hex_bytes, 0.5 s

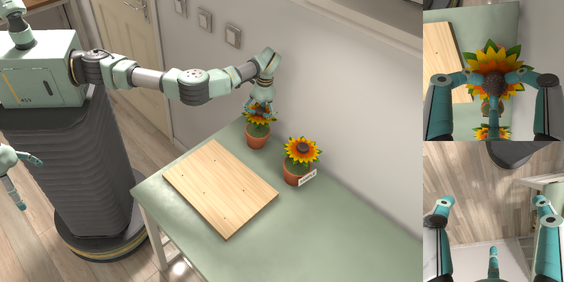R -544 764 517, 0 100 0, 100 0 3, 142, tips 0 -82 147, 71 41 147, -71 41 147. L 184 886 925, 0 100 0, 39 0 92, 37, tips 0 29 132, 22 -13 131, -22 -12 132. Base. Camera 1066, 0 75 66, 100 0 0

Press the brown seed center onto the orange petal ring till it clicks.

8008008008008008000008008008008008008008008008008047FB83F800800800D808008068108008008007ED812804800800800
